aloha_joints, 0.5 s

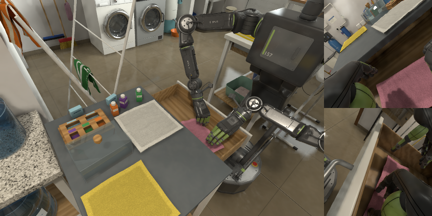R joints 87 37 -145 105 31 -1 36, 350 -132 743, -1 0 -100, 19 98 0, 23, tips 15 20 124, 15 73 126, 6 43 74, -10 40 66, -21 39 60. L joints 40 26 -85 114 -5 -79 82, 413 10 805, 19 -7 -98, -97 13 -20, 96, tips 15 11 124, 21 -104 125, 4 -104 126, -12 -105 122, -28 -100 105. Torso joints 448. Base. Camera 982 231 1495, -48 -53 -70, -78 62 6
[0.705, 0.462, -1.477, 1.981, -0.085, -1.377, 1.434, 1.00, 0.015, 0.011, 0.124, 0.021, -0.104, 0.125, 0.004, -0.104, 0.126, -0.012, -0.105, 0.122, -0.028, -0.100, 0.105, 1.521, 0.652, -2.522, 1.824, 0.541, -0.014, 0.628, 0.24, 0.015, 0.020, 0.124, 0.015, 0.073, 0.126, 0.006, 0.043, 0.074, -0.010, 0.040, 0.066, -0.021, 0.039, 0.060, 0.448, 0.000, 0.000, 0.000]

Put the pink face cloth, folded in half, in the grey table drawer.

[0.705, 0.462, -1.477, 1.981, -0.085, -1.377, 1.433, 1.00, 0.016, 0.010, 0.124, 0.021, -0.104, 0.125, 0.004, -0.103, 0.126, -0.012, -0.105, 0.122, -0.028, -0.103, 0.103, 1.504, 0.649, -2.514, 1.811, 0.538, -0.012, 0.625, 0.24, 0.015, 0.020, 0.125, 0.015, 0.073, 0.126, 0.006, 0.043, 0.074, -0.010, 0.040, 0.066, -0.021, 0.040, 0.059, 0.448, 0.000, 0.000, 0.000]
